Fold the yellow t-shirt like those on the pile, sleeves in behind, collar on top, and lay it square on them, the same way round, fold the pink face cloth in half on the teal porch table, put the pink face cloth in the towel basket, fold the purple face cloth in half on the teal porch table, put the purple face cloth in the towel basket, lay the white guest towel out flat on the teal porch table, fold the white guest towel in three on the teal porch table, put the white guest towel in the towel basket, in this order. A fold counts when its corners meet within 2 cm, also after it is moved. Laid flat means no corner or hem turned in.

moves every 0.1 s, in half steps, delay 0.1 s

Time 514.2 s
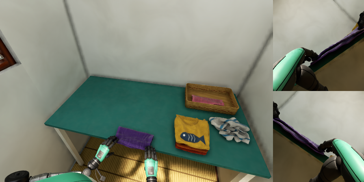C538 R515718355500553585500415553096t515487623i521599626m504606626r487607622l472604602e567709233 L460718372550552569469585458096t515512623i521400626m504393625r487393622l473398604e350689308

hold
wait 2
Ri500494501
R502504504t500502501i500493501m500496500r500497499l500499501 L500504502t500498501i500503501m500503501r500502500l499499499
R502502504i500494501 L500502502i500502501
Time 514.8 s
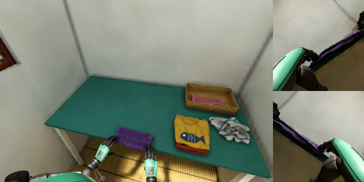C538 R515718355500553585500415553096t515487623i521598626m504607625r487607622l472604602e567709233 L460718372550552569469585458096t515512623i521400626m504393625r487393622l473398604e350689308

R502502504t500504501i500501500m500495500r500496500l500497502 L502500504t500496501i500501500m500504500r500504500l499500500
R501500506i500502500l500498501 L502498504t500494502i500505501m500502500r500508500l500503501
R501498506t500503501i500501499m500496500r500496500 L502496504t500497501i500499500m500501500r500500499l499500500
Rt500504501i500501500m500499500r500494500l500496502 L502498504t500498500i500498499r500503500l500499500
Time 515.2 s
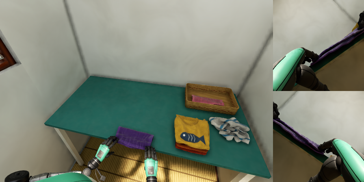C538 R515717356500553585500415553095t515492624i521600626m504602625r487603622l472601604e567709234 L460718372550552569469585458093t515507624i521402626m504397625r487400622l473404606e350689309

R500498504t500511502i500497500m500498500 L502498504t500493502i500499500m500503501
R500496504t500504500i500501499m500496500r500498500 L502496504t500501500i500497499m500501500r500502500l500499500
R500496504t500502499i500501499m500495500r500497500l500499500 L504494504t500497499i500500499m500504499r500504500l500502501
R500498504t500500499m500495500r500498500 L504494504t500500499i500500499m500503499
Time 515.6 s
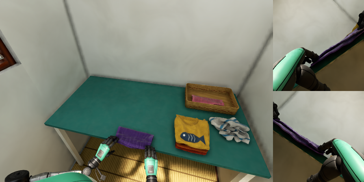C538 R515716356500553585500415553084t515499625i521597627m504599625r487597622l472596607e567709235 L461717373549553569469585457090t515504625i521400626m504399626r487401622l472402606e350689309

R500496504t500503499i500498498m500495500r500496500l500499501 L502494502t500498499i500505499m500505500r500505500l500503501
R500496504t500503500i500502499m500499500r500499500l499502499 L500496502t500496500i500504499m500506501
R500496502t500510501i501500500m500497500r500499500l499501499 L502496502t500495500i500505498m500506500r500505500l500503501
R500496502t499503500i500501499m500495500r500496500l500498501 L502496502t500495500i500501499m500505500l500502501
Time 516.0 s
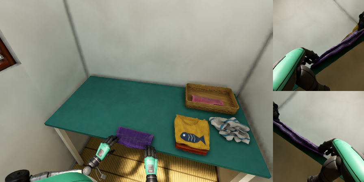C538 R515716357500554584500416554079t515503625i521598626m504595625r488594622l472594607e567709235 L461716374549553569469585457078t515500625i521407626m504406626r487407622l473406607e350689309

R500494502t500503500i500493499r500495500l500496502 L502494502t500496500i500504500m500505500r500505500l500504502
R500494502i500492499m500495500r500495500 L502494502t500496500i500505500m500505500r500503500
R500496502t500503500i500490500m500495501r500495500l500495501 L502494502t500494500m500502500r500504500l500504501
R500496502i500495500m500495500 L502496502t500499500i500501500m500501500r500501500l500502500
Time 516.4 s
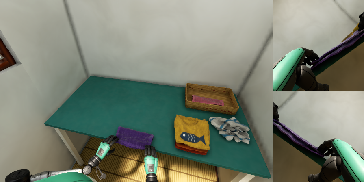C538 R515715358500554584500416554070t515506625i521591625m504590625r488589622l472591609e568709236 L462715374549553569469585457069t515495624i521411625m504411625r487412622l473410609e350689310

R500496504t500504500i500495500m500495500r500495500l500496500 L502496502t500496500i500505500m500505500r500504500l500504500
R500496504t500504500i500496500m500495500 L502496502t500496500
R500496502i500495500m500495500r500496500l500496500 L502494502i500505500m500505500r500505500l500504500
R500494502t500504500i500495500m500495500r500497500 L502494502t500496500i500505500m500505500r500504500
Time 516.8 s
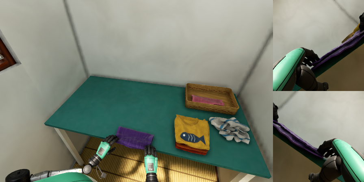C538 R515714358500554584500416554060t515510625i521585625m504585625r488584622l472585609e568709237 L462714375549553569469585457060t515490625i521415625m504415625r488416622l473415609e350689310

R500494502t500504500i500495500m500495500r500496500l500496500 L502496502t500496500i500505500m500505500r500505500l500504500
R500496502t500504500i500495500m500495500 L502496502t500496500i501505500m500505500
R500496502t500504500i500495500m500495500r500495500l500496500 L502496502t500496500i501505500m500505500r500504500l500504500
R500496502t500504500i500495500m500495500 L502494500t500496500i500504500m500505500r500503500l500503500
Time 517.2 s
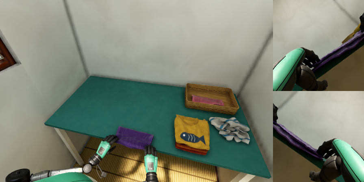C538 R515713359500554584500416554051t515514625i521580626m504580626r488579622l472581609e568709237 L462713375549553569469585457050t515486625i521421625m504420625r488421622l473419609e351689310

R500496502t500504500i500495500m500495500r500495500l500496500 L502494500t500496500i500505500m500505500r500505500l500505500
R500496502t500504500i500495500m500495500l500497500 L502496502t500496500m500504500l500503500
R500496502t500506499i500496499m500497499r500495500l500495500 L502496502t500496500i500505500m500505500r500505500l500504500
R500496504t500501500i500498500r500498500l500498500 L502494502t500496500i500504500r500503500l500503500
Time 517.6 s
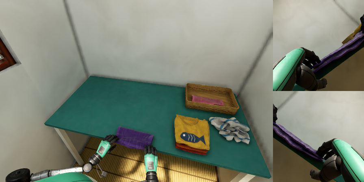C538 R515712359500554584500416554041t515519625i521575626m504576626r488574622l472576609e568709238 L463712376549553569469585457041t515481625i521425625m504426626r488426622l473424609e351689311

R500494504t500504500i500495500m500494500r500496500l500496500 L502494502t500493499i500504499m500503499r500505500l500506500
Rm500496500l500497500 L502496502t500499500i500502500m500502500r500502500l500501500
R500496502t500504500i500495500m500495500r500495500l500495500 L502494502t500496500i500505500m500505500r500504500l500504500
R500496502t500504500i500495500m500495500 L502494502i500504500
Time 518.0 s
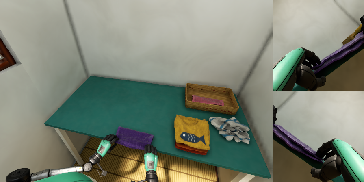C538 R515711360500554584500416554033t515523624i521571626m504572625r488570622l472572609e568709239 L463711376549553569469585457032t515477624i521429625m504429625r488431622l472428609e351688311

R500496502t500506498i500496499m500497499r500496500l500495500 L502496502t500499500i500501500m500501500r500504500l500505500
Rt500501500i500497500m500498500r500499500l500499500 L500498502t500491498i500504499m500503499r500505500l500505500
Rt500503499i500497499r500498500l500497500 Lt500499500i500501500m500501500r500501500l500501500
Rt501511498i500492498m500496499r500497500l500497500 Lt500491498i500505499m500503499r500503500l500503500
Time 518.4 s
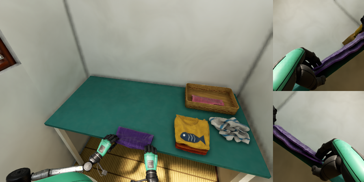C538 R515710360500554584500416554026t515527624i521567625m504569625r488566622l472568609e568709239 L463710377549553569469585457022t516470623i521434625m504433625r488436622l472434609e351688311

Rt500500501i500498500m500499500r499500500l501500500 Lt499503501i500500501m500501500r500497500l500497500
Rt500506499i500495499m500497499r500497500l500498500
Rt499494502i500502501m500499501r500503500l500503500 Ll500497500
hold
